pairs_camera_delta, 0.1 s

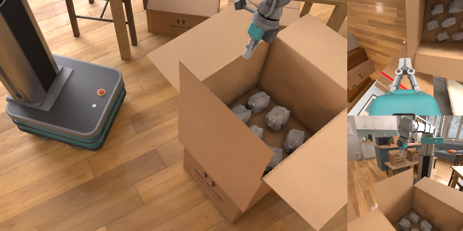R 206 -171 959, -26 67 70, 74 -32 59, 0. Camera 1907, -1 -52 -86

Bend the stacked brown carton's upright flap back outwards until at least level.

position x=+0 y=+15 z=+24 grip=+1
